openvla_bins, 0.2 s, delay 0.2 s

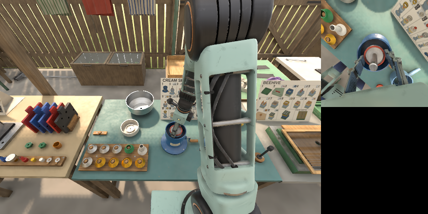R 89 124 742, -9 65 75, 47 -64 61, 70. Base. Camera 766, 0 -69 -73

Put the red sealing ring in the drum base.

128 128 128 128 128 128 121 128 128 128
